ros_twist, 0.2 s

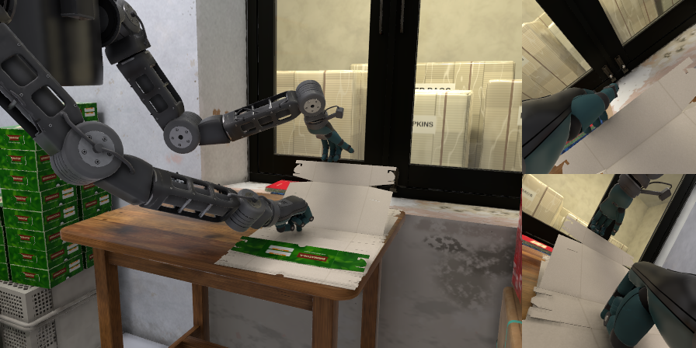R 518 255 13, 27 54 -80, 55 59 59, 0, tips 21 44 80, 18 46 124, 6 43 74, -10 40 66. L 574 450 143, 1 0 -100, -28 -96 0, 0, tips 64 -96 80, 23 -80 105, 5 -83 111, -13 -78 106. Camera 671 -836 383, -22 95 -20, 97 22 0

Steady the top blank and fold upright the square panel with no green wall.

right_twist: {linear: {x: 0.000, y: 0.000, z: 0.000}, angular: {x: 0.00, y: 0.00, z: 0.00}}
right_gripper: {position: 0.000}
right_thumb: {thumb_x: 0.000, thumb_y: 0.000, thumb_z: 0.000}
right_index: {index_x: 0.002, index_y: -0.005, index_z: -0.003}
right_middle: {middle_x: 0.000, middle_y: 0.000, middle_z: 0.000}
right_ring: {ring_x: 0.000, ring_y: 0.000, ring_z: 0.000}
left_twist: {linear: {x: -0.037, y: -0.127, z: 0.135}, angular: {x: 0.00, y: 0.01, z: -0.29}}
left_gripper: {position: 0.000}
left_thumb: {thumb_x: 0.000, thumb_y: 0.000, thumb_z: 0.000}
left_index: {index_x: 0.000, index_y: 0.000, index_z: 0.000}
left_middle: {middle_x: 0.000, middle_y: -0.006, middle_z: -0.002}
left_ring: {ring_x: 0.000, ring_y: 0.000, ring_z: 0.000}
